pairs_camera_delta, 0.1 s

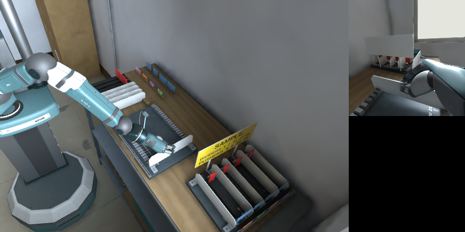R -15 138 1052, 58 25 78, 59 54 -60, 0, tips 15 41 124, 23 55 125, 7 54 125. Base. Camera 948, 7 -70 -72

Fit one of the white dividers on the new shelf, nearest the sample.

position x=+1 y=+3 z=+4 rotation rx=+0.2 ry=+0.0 rz=+0.0 thumb thumb_x=+1 thumb_y=+13 thumb_z=-5 index index_x=-1 index_y=-7 index_z=-3 middle middle_x=-1 middle_y=-7 middle_z=-3 | base forward=+0 left=+0 turn_left=+0.0
